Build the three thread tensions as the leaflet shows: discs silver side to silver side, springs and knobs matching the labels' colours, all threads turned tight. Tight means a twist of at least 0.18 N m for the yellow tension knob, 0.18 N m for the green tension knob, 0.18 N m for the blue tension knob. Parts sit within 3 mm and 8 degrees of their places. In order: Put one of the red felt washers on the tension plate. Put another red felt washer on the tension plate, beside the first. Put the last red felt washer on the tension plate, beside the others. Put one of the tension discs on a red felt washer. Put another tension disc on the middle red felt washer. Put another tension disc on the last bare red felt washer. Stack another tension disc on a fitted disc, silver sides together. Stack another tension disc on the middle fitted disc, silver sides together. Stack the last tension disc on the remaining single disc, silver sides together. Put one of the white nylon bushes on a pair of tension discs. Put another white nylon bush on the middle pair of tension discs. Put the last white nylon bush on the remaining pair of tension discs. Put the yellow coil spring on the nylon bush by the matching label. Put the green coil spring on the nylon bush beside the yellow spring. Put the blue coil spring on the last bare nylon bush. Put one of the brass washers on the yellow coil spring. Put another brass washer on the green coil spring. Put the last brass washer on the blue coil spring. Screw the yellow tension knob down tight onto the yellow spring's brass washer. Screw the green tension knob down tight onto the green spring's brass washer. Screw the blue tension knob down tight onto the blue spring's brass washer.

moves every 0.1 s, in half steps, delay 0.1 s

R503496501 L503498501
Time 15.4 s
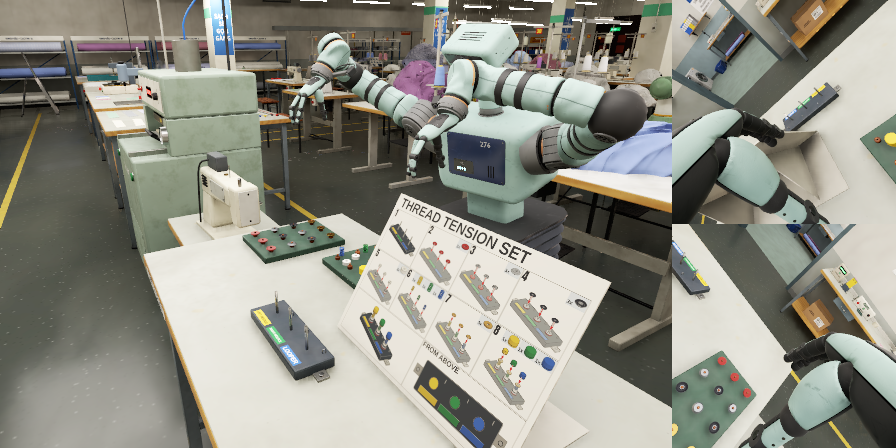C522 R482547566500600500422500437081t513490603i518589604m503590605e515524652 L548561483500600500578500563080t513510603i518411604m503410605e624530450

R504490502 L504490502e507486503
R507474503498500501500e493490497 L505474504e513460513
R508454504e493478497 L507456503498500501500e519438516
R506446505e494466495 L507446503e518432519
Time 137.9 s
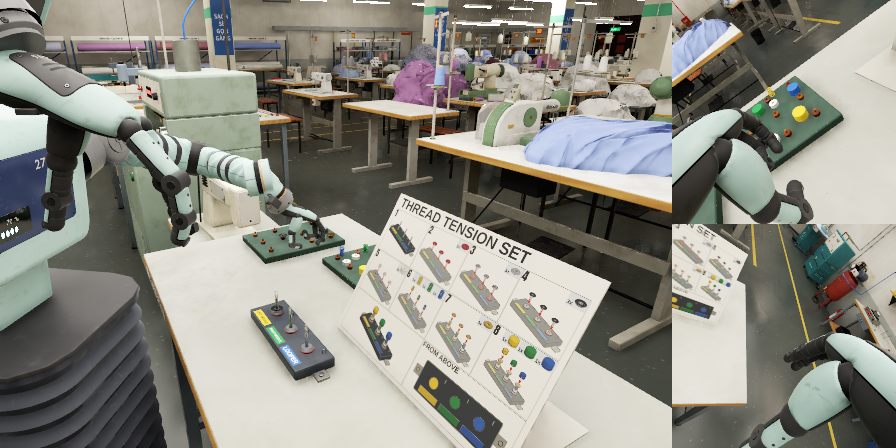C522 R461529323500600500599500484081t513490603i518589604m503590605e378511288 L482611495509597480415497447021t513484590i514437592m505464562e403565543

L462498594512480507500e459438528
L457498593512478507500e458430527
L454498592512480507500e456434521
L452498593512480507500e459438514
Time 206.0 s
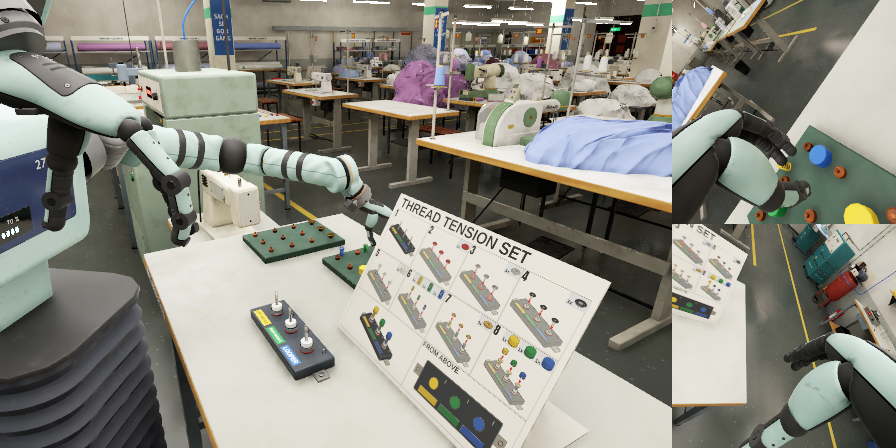C522 R461529323500600500599500484081t513490603i518589604m503590605e378511288 L531612504502600500405502468026t513480604i520441605m505441605e437563521

L551522560502480499500
L534530547502488499500
L518530526
L506526508
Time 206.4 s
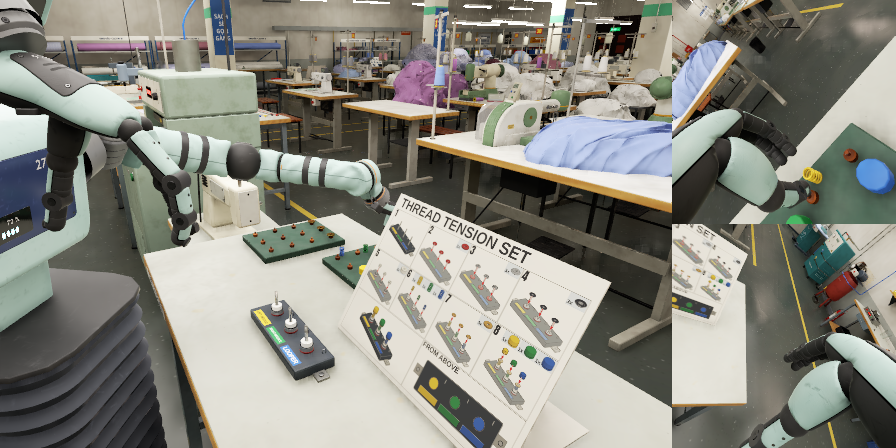C522 R461529323500600500599500484081t513490603i518589604m503590605e378511288 L539618514501600500409501458026t513480604i520441605m505441605e443564512

L498514501
hold
hold
hold
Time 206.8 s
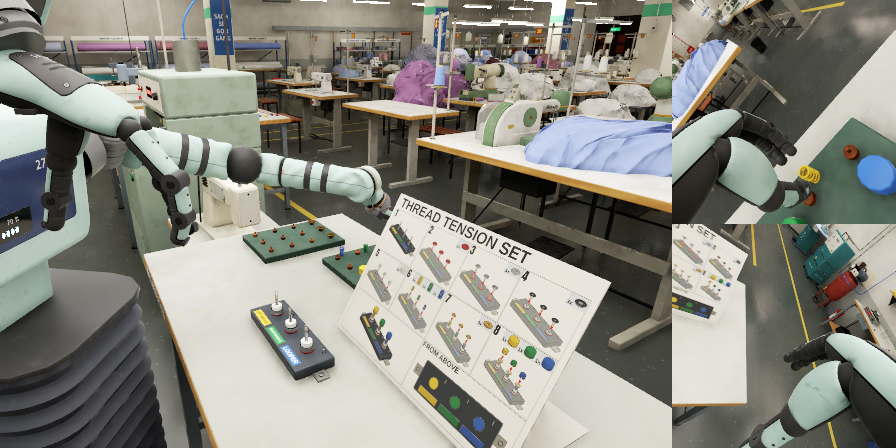C522 R460529323500600500599500484081t513490603i518589604m503590605e378511288 L539621515502600501409502458026t513480604i520441605m505441605e443565511

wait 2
L498496497
hold
L496496498
hold
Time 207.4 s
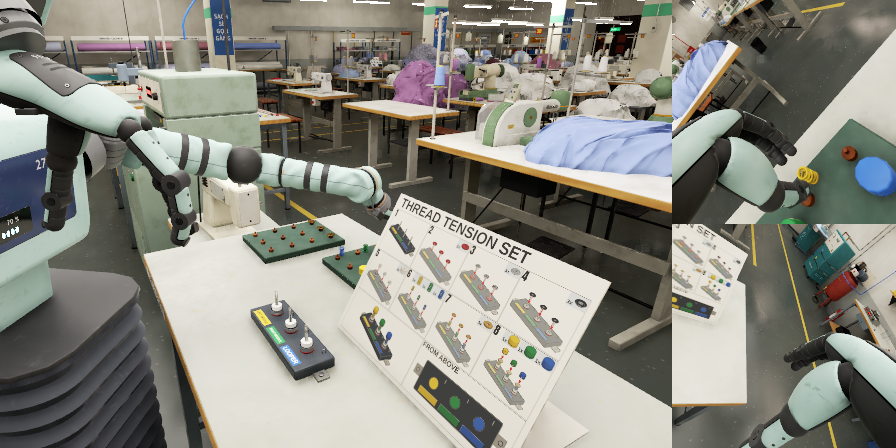C522 R461529323500600500599500484081t513490603i518589604m503590605e378511288 L539621514502600501409502458026t513480604i520441605m505441605e443565511

hold
L498510501t500498501i500502501m500503500
L498522501t500498500i499500500m500502499
L498520501t500494499i499503500m500504499
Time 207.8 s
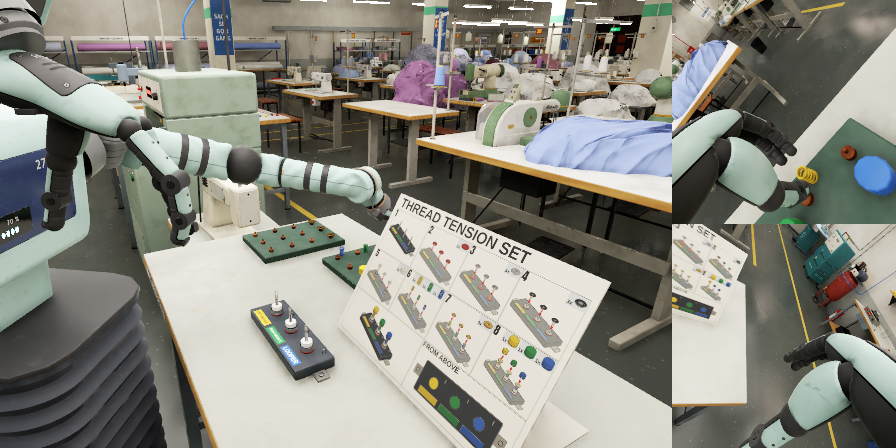C522 R460529323500600500599500484081t513490603i518589604m503590605e378511288 L539623514502600501409502458025t513480604i520442605m505442605e444566509

L497514499t500499500i500501500m501500500
L497506499t500497500i500503500m500501500
Lt500501501i501500500m500500501
Lt500498500i500502500m500501500
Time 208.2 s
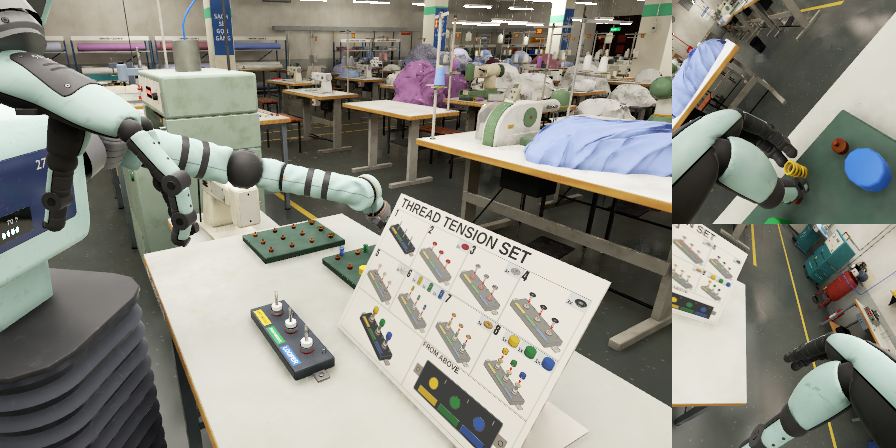C522 R461529323500600500599500484081t513490603i518589604m503590605e378511288 L540626514502600501409502458020t513476604i520444605m505444605e444567508

Lt500501500i500499500m500500501
Lt500498500i500503500m500503500
Lt500496500i500505500m500505500
Lm500506500
Lt500496500i500505500m500505500
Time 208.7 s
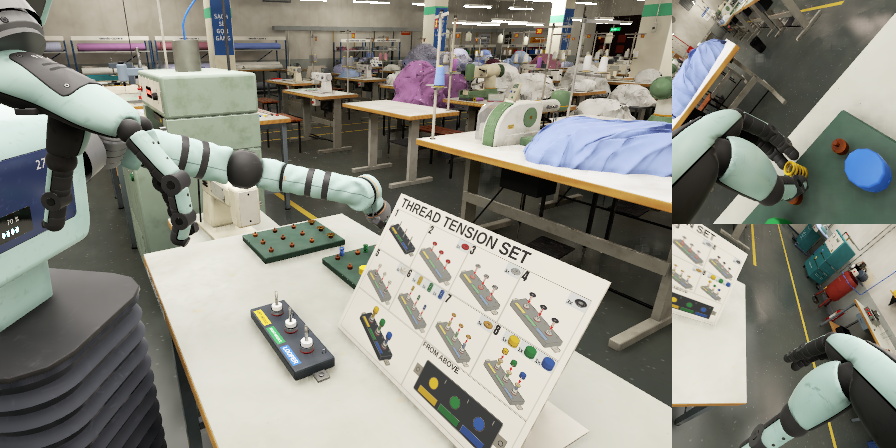C522 R461529323500600500599500484081t513490603i518589604m503590605e378511288 L540626514502600501409502458012t513473604i520449605m505448605e444567508

Lt500496500i500505500m500505500
Lt500496500i500505500m500506500
Lt499500500i500501500m500502500
Lt500495499i499502499m500502499
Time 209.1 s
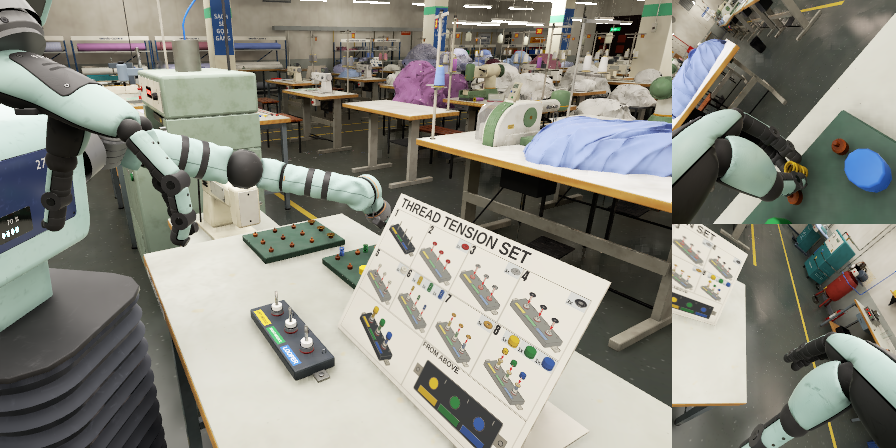C522 R461529323500600500599500484081t513490603i518589604m503590605e378511288 L540626514502600501409502458007t513472605i520452606m506453606e444567508

Lt500492497i499503498m500502497
L496488501t500494498i499502499m500501498
L496478501i500502499
L497466499t500496499
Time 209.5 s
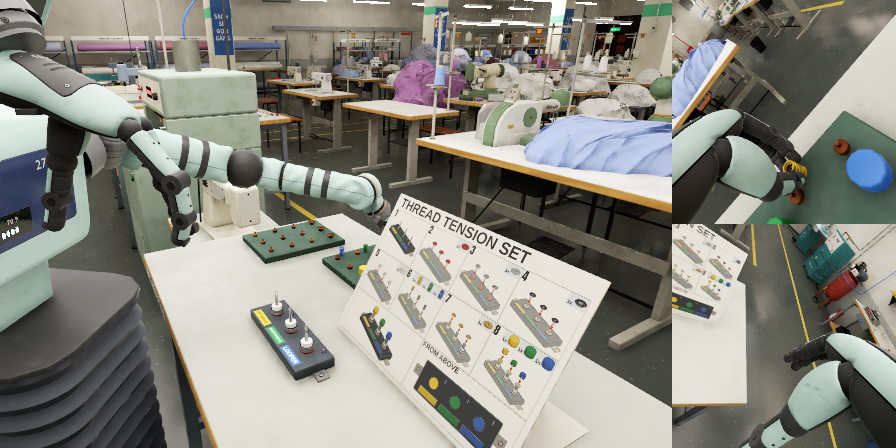C522 R461529323500600500599500484081t513490603i518589604m503590605e378511288 L539624514502600501409502458007t513471604i520452605m506452605e444567509

L494454495
L476438480499508498500e480476545
L456430464500518500500m500503499
L436444449500526500500t500495498i499503499
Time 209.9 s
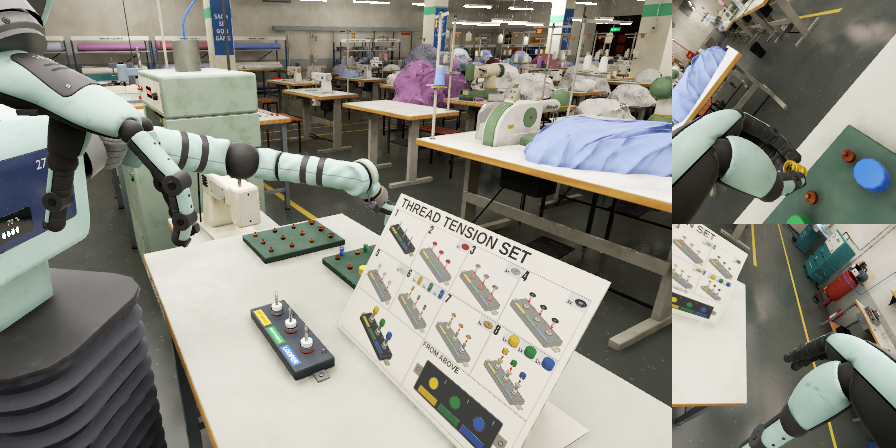C522 R461529323500600500599500484081t513490603i518589604m503590605e378511288 L535612510503600501407503464006t513471604i520452605m506452605e439562519

L425466437498532501500t500494498
L421484431498534501500
L421494431499534503500
L421498431499532503500
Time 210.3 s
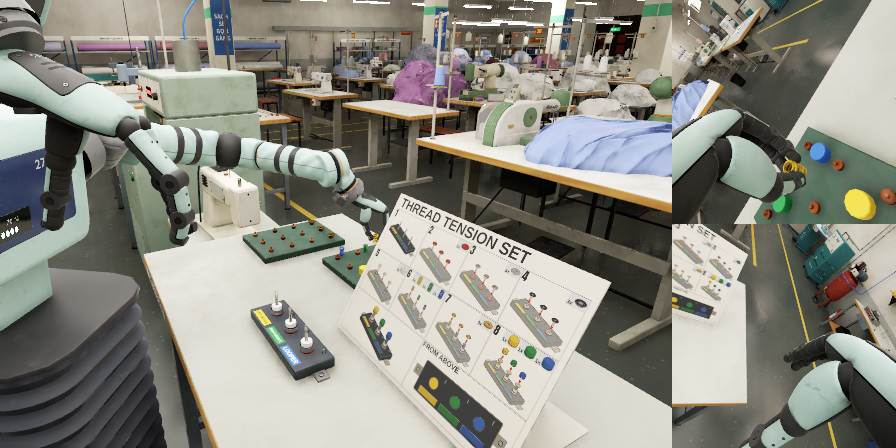C522 R460529323500600500599500484081t513490603i518589604m503590605e378511288 L519608496504600501401504488006t513471604i520452605m506452605e429560530

L420498429497532502500
L420498429497534502500
L419498432499534503500
L418500430499532503500
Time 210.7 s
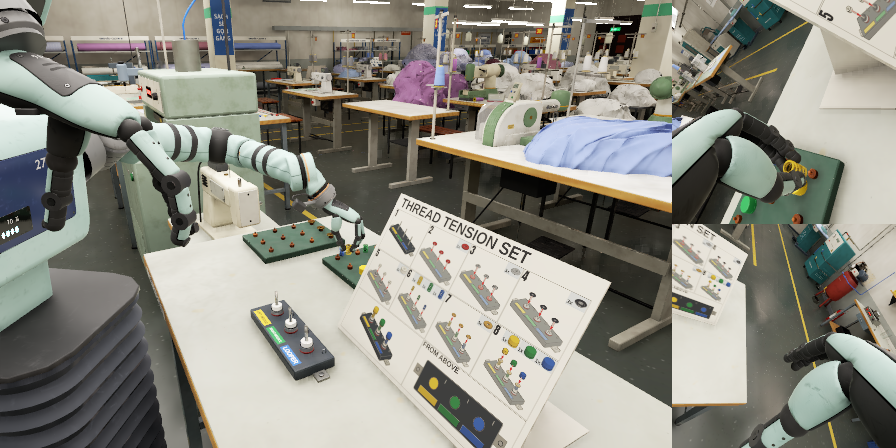C522 R460529323500600500599500484081t513490603i518589604m503590605e378511288 L502608480504600500401504512006t513471604i520452605m506452605e423558535

L420500429498532501500
L421500431498534501500
L421498431499534503500
L420500429499532503500
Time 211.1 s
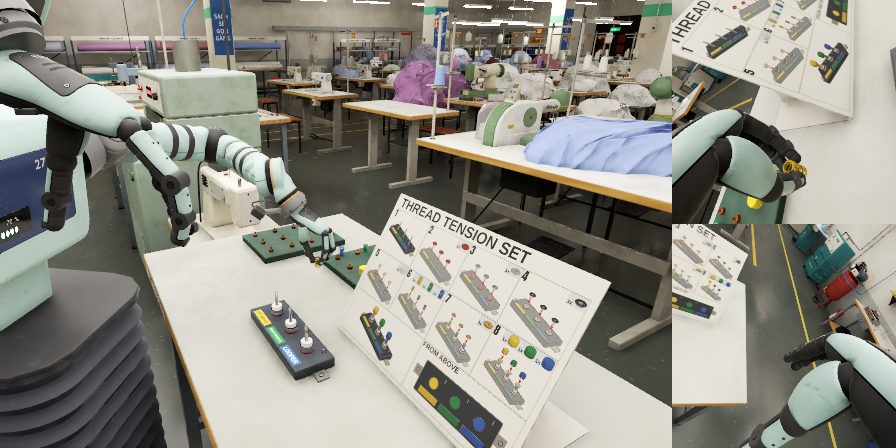C522 R461529323500600500599500484081t513490603i518589604m503590605e378511288 L485608465503600500407503536006t513471604i520452605m506452605e421559536

L421502431498528501500
L433502441498518501500
L449502457
L466506472
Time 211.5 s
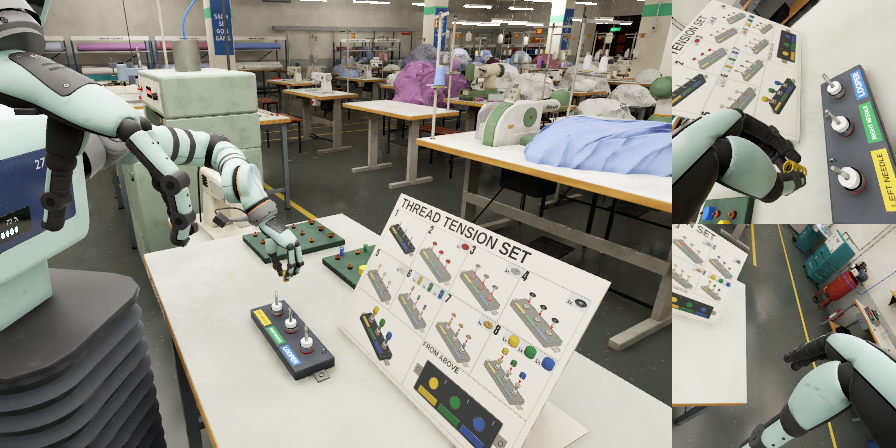C522 R460529323500600500599500484081t513490603i518589604m503590605e378511288 L471609452503600499412503548006t513471604i520452605m506452605e422563534

L481510484
L490506492
hold
hold
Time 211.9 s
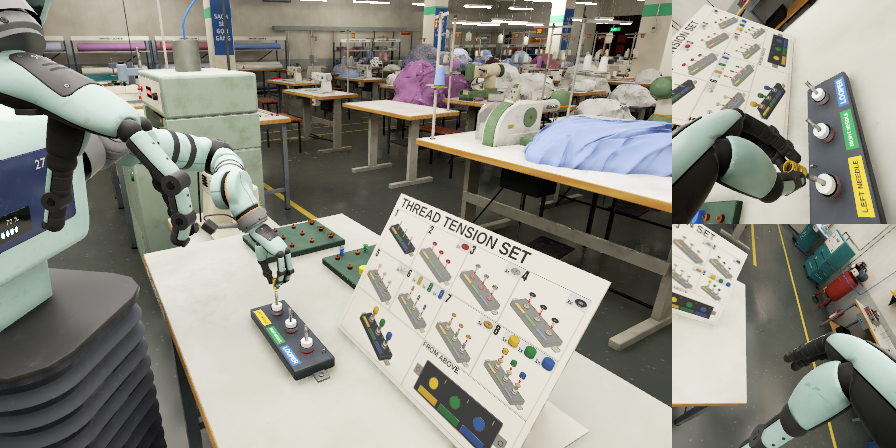C522 R461529323500600500599500484081t513490603i518589604m503590605e378511288 L468610450503600499413503548006t513471604i520452605m506452605e423566533

hold
hold
hold
L499498503
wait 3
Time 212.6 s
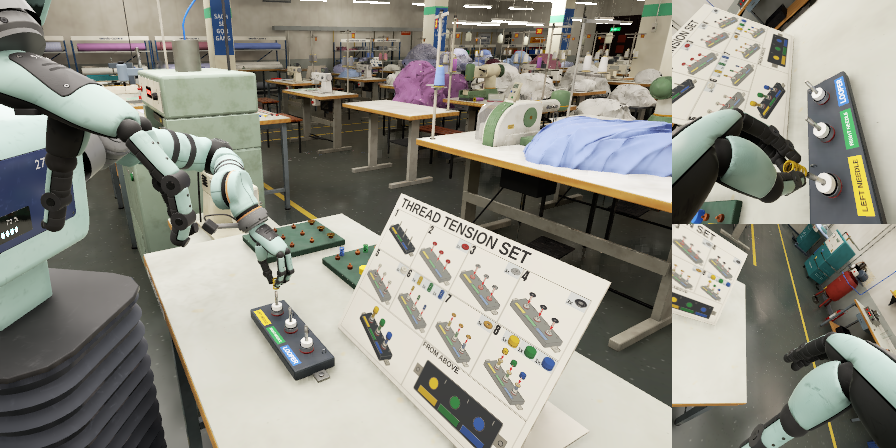C522 R461529323500600500599500484081t513490603i518589604m503590605e378511288 L468611450503600499413503548006t513471604i520452605m506452605e422565533

L497502499
L497506499497500499500
L497508499
L498508501
hold
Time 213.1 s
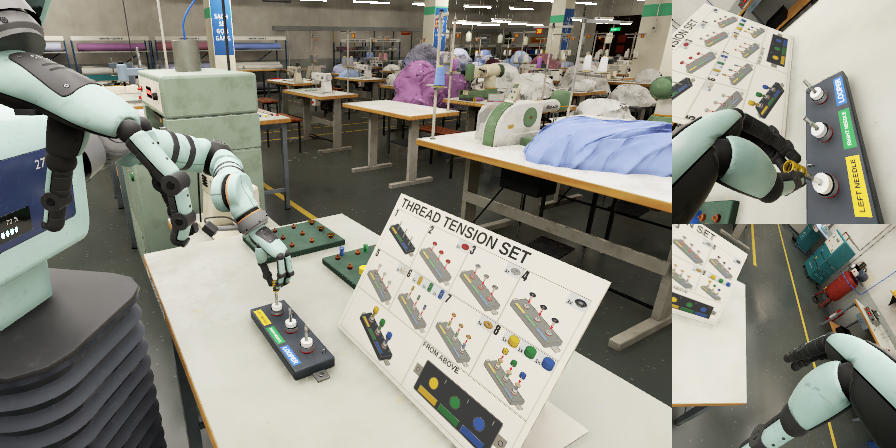C522 R460529323500600500599500484081t513490603i518589604m503590605e378511288 L468612450503600498413504548006t513471604i520452605m506452605e422567533

hold
hold
L496506501
L497516502499500498500
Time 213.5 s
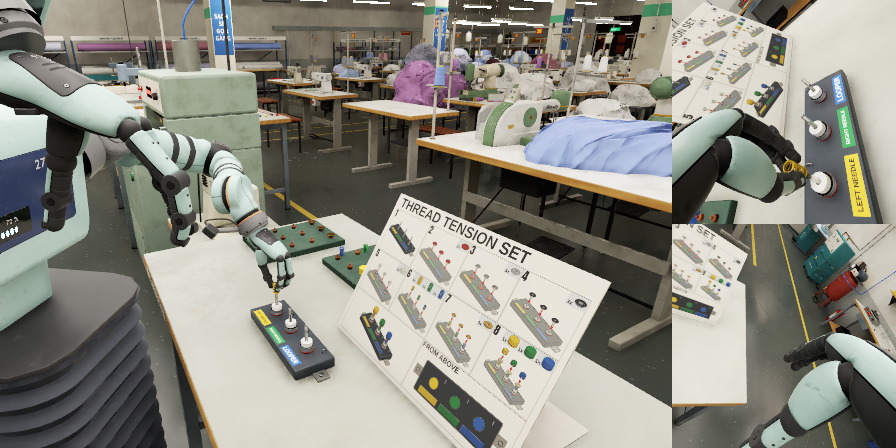C522 R461529323500600500599500484081t513490603i518589604m503590605e378511288 L468614450503600498413503548006t513471604i520452605m506452605e421568533

L498524501498500497500t501494498
L498526501498500497500
L498520501498500497500
L497512499
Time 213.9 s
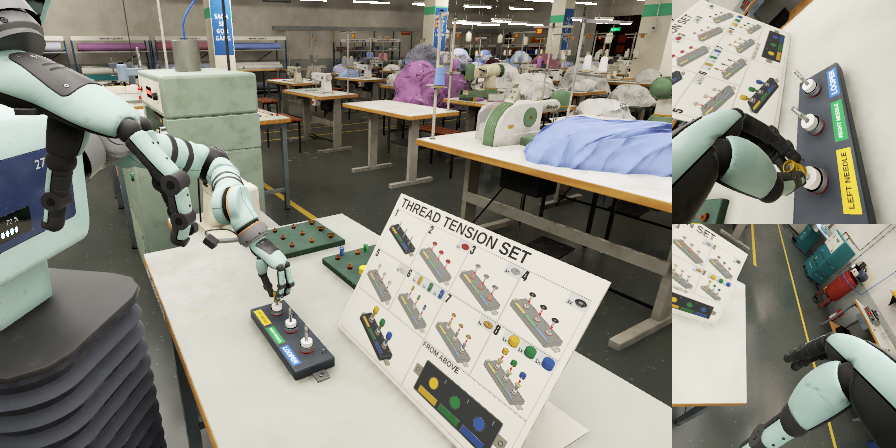C522 R461529323500600500599500484081t513490603i518589604m503590605e378511288 L468619450505600496413506548006t514471604i520452605m506452605e419571533

L497504499
L498500501
hold
hold
Lt500496499m499502500
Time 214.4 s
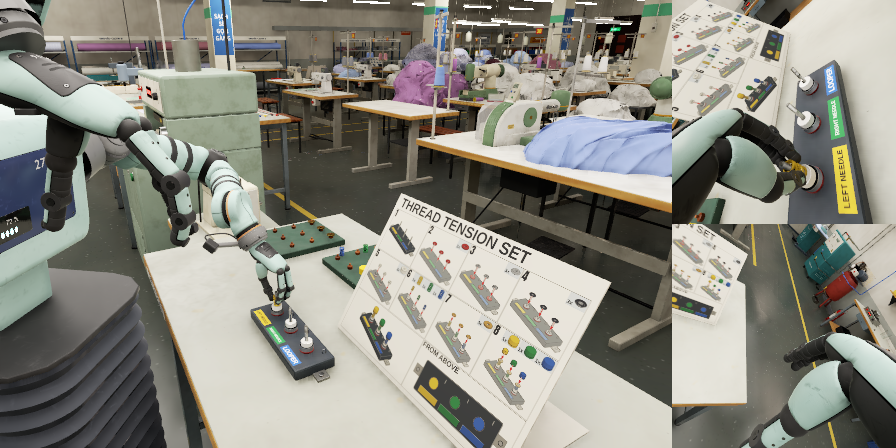C522 R461529323500600500599500484081t513490603i518589604m503590605e378511288 L468620450505600496413506548006t514471604i520452605m506452605e418572533

L498496501500502500500t500498500i500501500m500501500
Lt500501500i500499500m500499500
L498496501500502500500t500501500i500499500
L498492501t500502500i500498500m500498500
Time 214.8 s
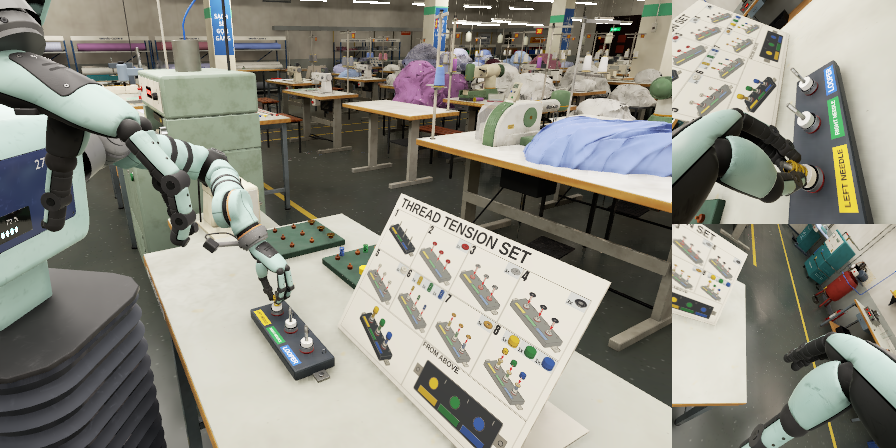C522 R461529323500600500599500484081t513490603i518589604m503590605e378511288 L468620450505600496413506549009t514472604i520451605m506451605e418572533

L498490501t500502500i500497500m500497500
L497484499t500504500i500496500m500495500
L498478501t500503500i500495500m500495500
L508470509m500496500
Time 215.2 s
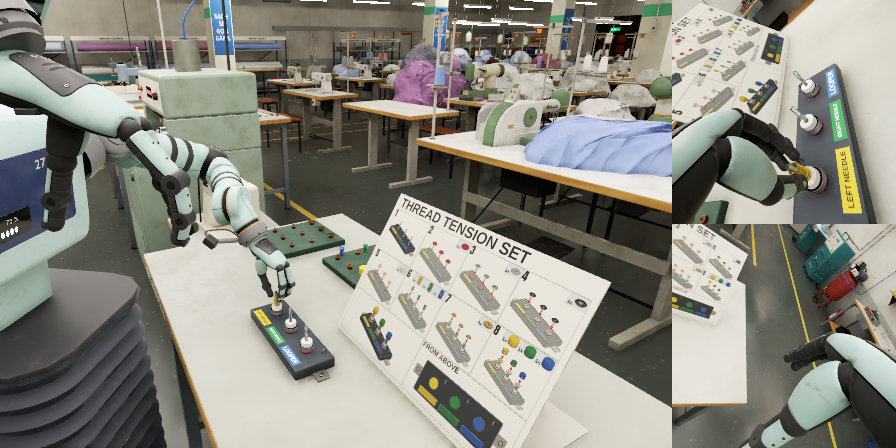C522 R461529323500600500599500484081t513490603i518589604m503590605e378511288 L468617450505600496413506550016t513475604i520446605m506447605e419570533

L517464518499498498500
L528472530500484500500t499501500e506470508
L536482538500470500500
L539488543500464500500
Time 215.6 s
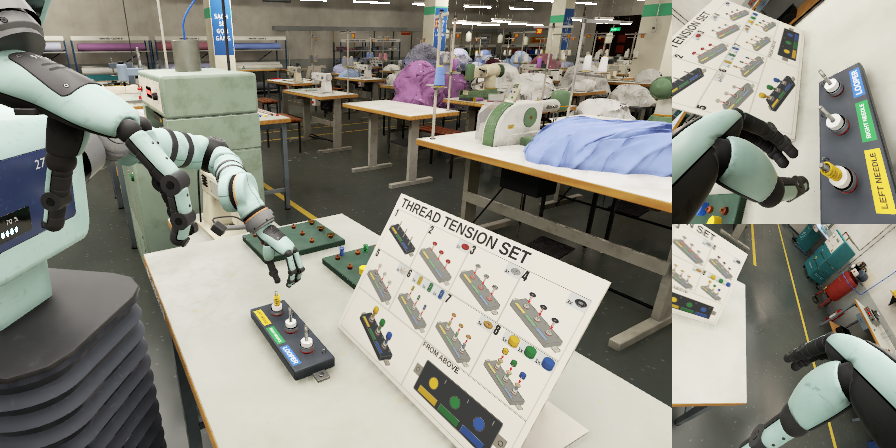C522 R460529323500600500599500484081t513490603i518589604m503590605e378511288 L474612456505600496408507539019t513476604i520444605m506445605e420564535

L539492546500462500500
L537494547500462500500
L534496547501462502500
L534496547501462502500
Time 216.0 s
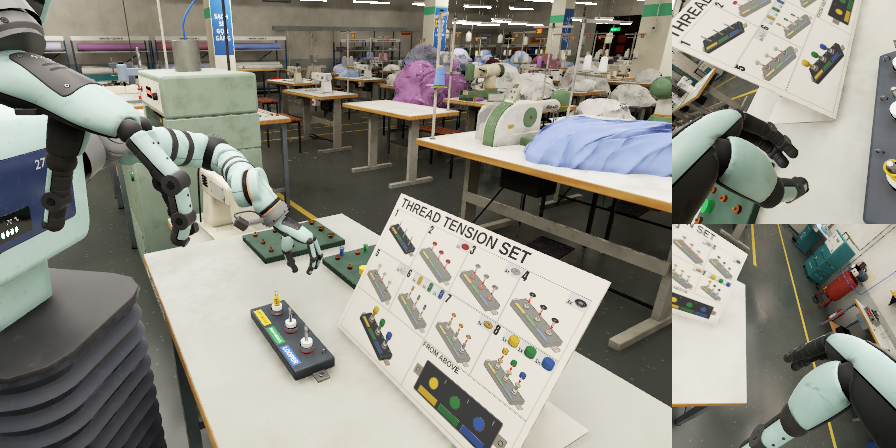C522 R461529323500600500599500484081t513490603i518589604m503590605e378511288 L483611467505600498401505511019t513477604i520444605m506444605e420563535

L533496548500462500500
L531498549500462500500
L529498550502462499500
L529496550502462499500
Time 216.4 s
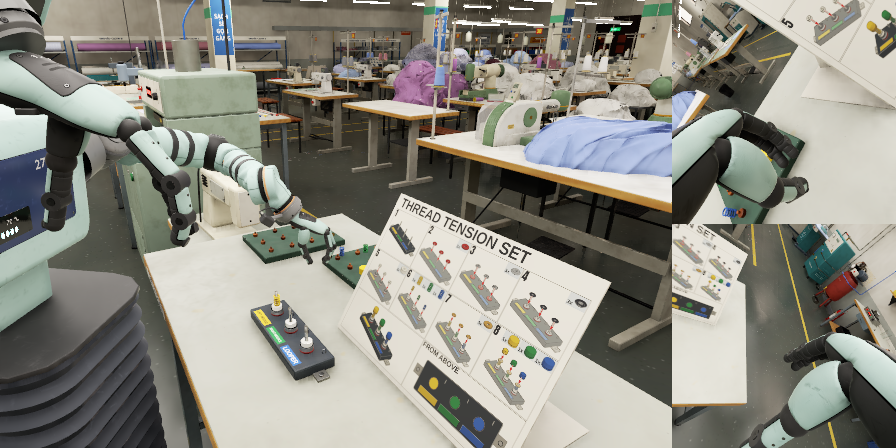C522 R461529323500600500599500484081t513490603i518589604m503590605e378511288 L490611478505600499402505482020t513477604i520444605m506444605e421563535

L529496550500462500500
L529498553501464502500
L529498553501464502500
L528496551500462500500
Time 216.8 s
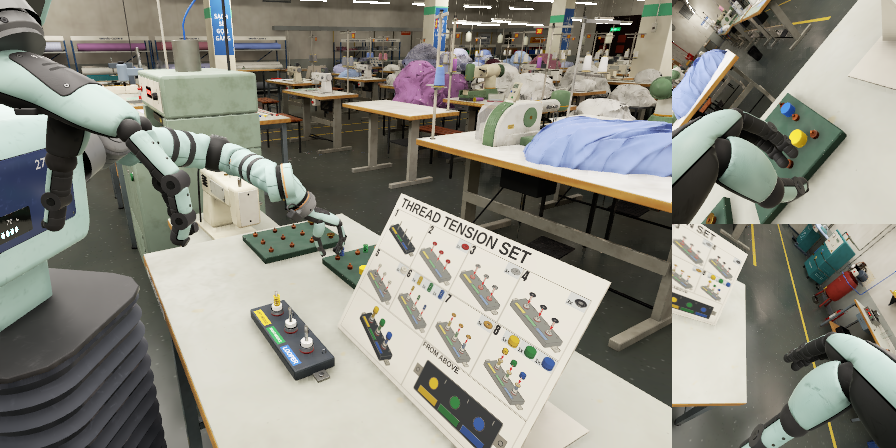C522 R461529323500600500599500484081t513490603i518589604m503590605e378511288 L497611489504600500411503455020t513477604i520444605m506444605e423563534

L525496551502462499500
L526496552502462499500
L526496552500462500500
L526498552501464502500
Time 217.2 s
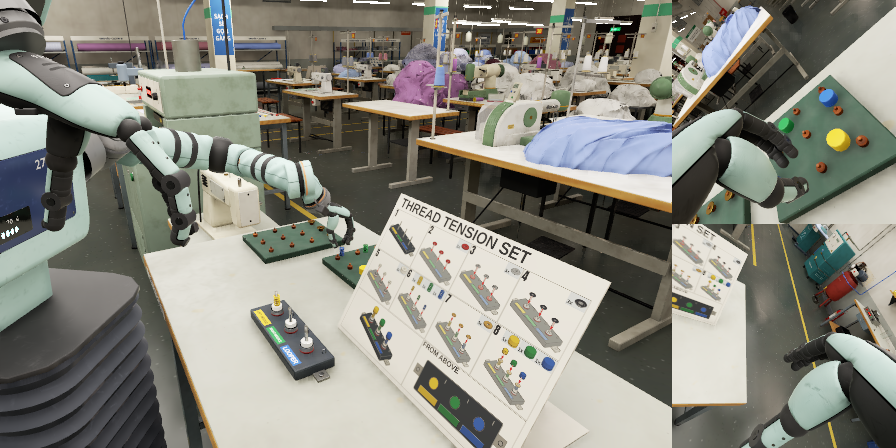C522 R461529323500600500599500484081t513490603i518589604m503590605e378511288 L503611501503600501428503431020t513477604i520444605m506444605e426564531

L526498552503464501500
L528500551502462499500
L528502551500462500500
L528504551500462500500
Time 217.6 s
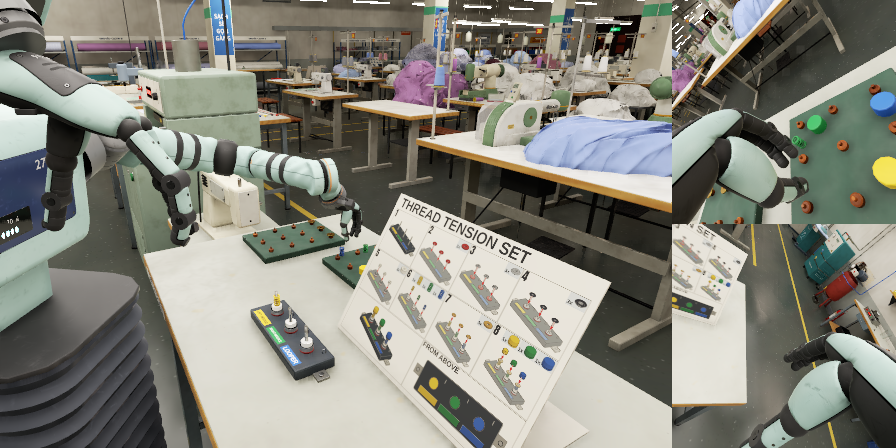C522 R461529323500600500599500484081t513490603i518589604m503590605e378511288 L510612512502600502450502413020t513477604i520444605m506444605e430565527

L527504550502464499500
L527510550503466501500
L526518545501470502500
L520524532502484499500
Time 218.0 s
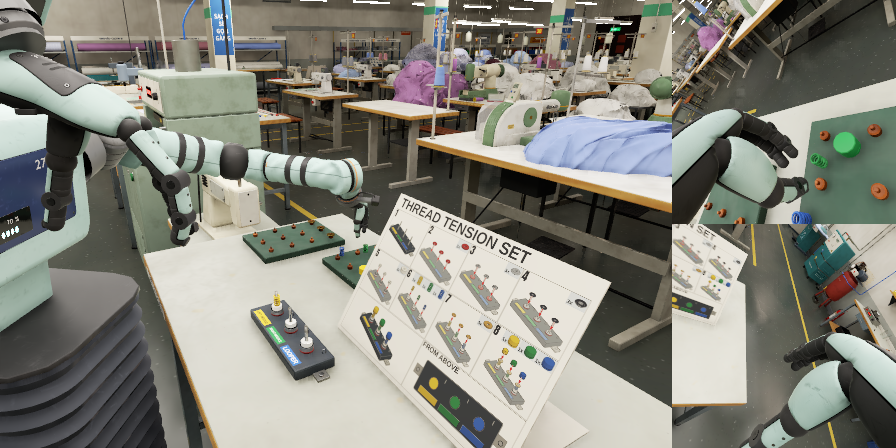C522 R461529323500600500599500484081t513490603i518589604m503590605e378511288 L516615523500600502474502403020t513477604i520444605m506444605e437566519

L512528521
L503524512
L499516503
L498506501500500500500
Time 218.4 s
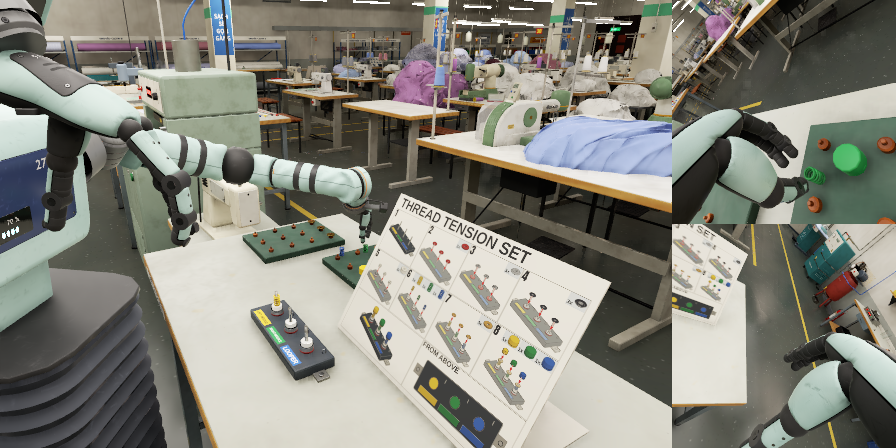C522 R460529323500600500599500484081t513490603i518589604m503590605e378511288 L518621526501600503476503403020t513477604i520444605m506444605e438568517

hold
hold
hold
L497498499
L499504498
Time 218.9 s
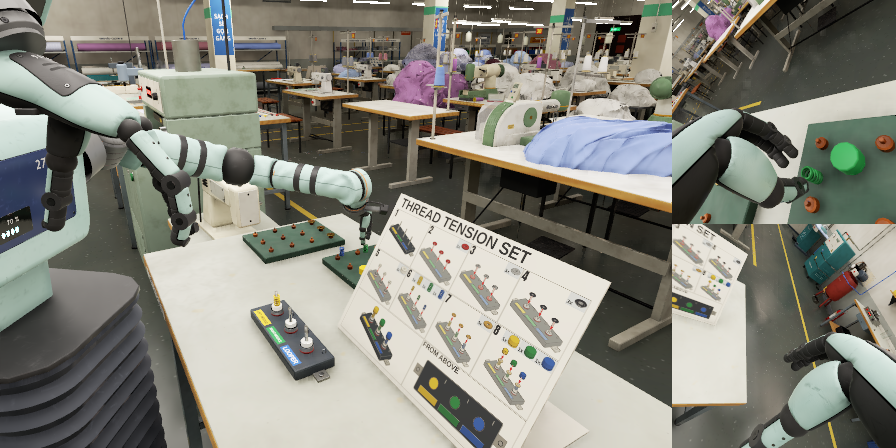C522 R461529323500600500599500484081t513490603i518589604m503590605e378511288 L518621526500600503476503403020t513477604i520444605m506444605e438568516

L502516496
L502520496
L499518496
L499510498
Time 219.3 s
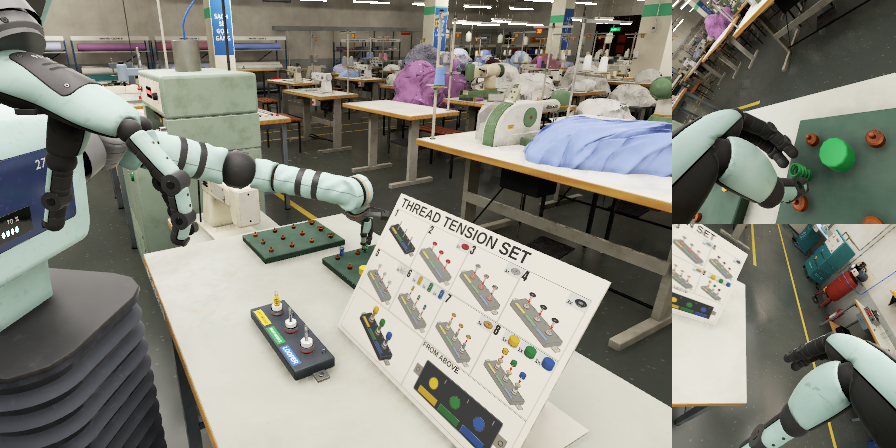C522 R461529323500600500599500484081t513490603i518589604m503590605e378511288 L519625526500600503476503403020t513477604i520444605m506444605e439570514

hold
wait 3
Lt500498500i500503500m500503500
Lt500495500i500505500m500505500
Li500505500m500505500
